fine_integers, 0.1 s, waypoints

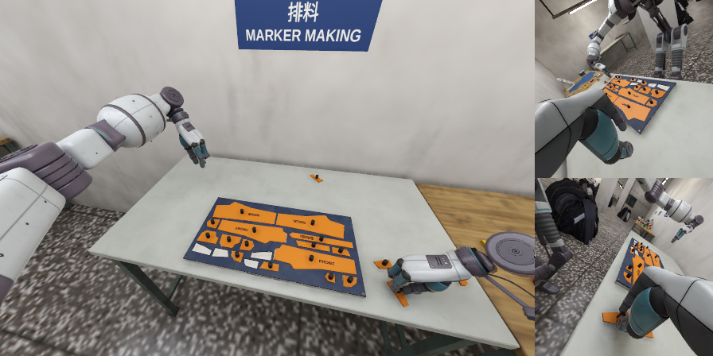R 501 -315 31, 1 7 -100, 8 99 7, 1, tips 21 41 153, 24 71 156, 9 54 87. L 785 423 175, -4 -6 -100, 43 90 -7, 13, tips 21 -35 154, 23 -81 155, 9 -54 92. Base. Camera 220 17 603, 76 15 -63, 20 -98 0
50058,-31482,3097,1195,31330,1159,52,2137,4114,15338,2415,7051,15572,870,5361,8657,78541,42349,17455,-6841,-30415,1114,1270,2104,-3463,15353,2328,-8123,15493,892,-5423,9249,0,0,0

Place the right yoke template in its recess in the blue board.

50073,-31483,3788,1196,31325,1162,0,2224,4757,15169,2563,6361,15342,868,5335,8501,78544,42363,17464,-6915,-30418,1213,1266,2098,-3474,15353,2322,-8111,15492,809,-5430,9206,-75,-59,-5
